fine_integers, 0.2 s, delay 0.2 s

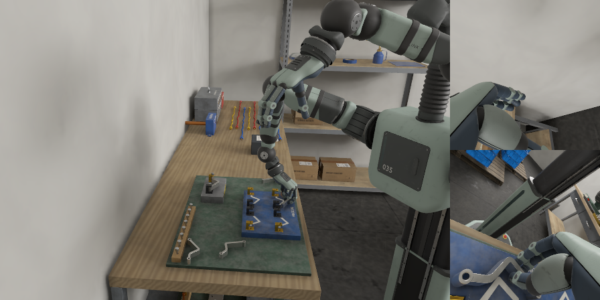R 195 -401 907, 0 1 -100, -51 86 1, 3, tips 13 32 105, 20 48 105, 6 47 105, -8 36 47. L 567 58 1415, 0 0 -100, -100 0 0, 81, tips 13 10 103, 18 -89 104, 3 -89 105, -11 -90 102. Base. Camera 951 604 1613, -40 -84 -38, -90 43 2
19534,-40072,90724,-8317,30290,145,271,1297,3217,10452,1989,4805,10507,557,4691,10531,-834,3580,4700,56686,5787,141476,-22213,22210,44,8060,1262,1029,10332,1775,-8900,10427,334,-8949,10526,-1056,-9013,10209,0,0,0

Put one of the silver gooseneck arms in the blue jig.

20881,-40790,90761,-8616,30252,69,33,1368,4352,10084,1910,4335,10372,478,4139,10298,-831,3537,4733,56699,5799,141477,-22213,22210,30,8060,1261,1029,10332,1776,-8900,10427,335,-8949,10526,-1057,-9013,10209,-26,-11,-3
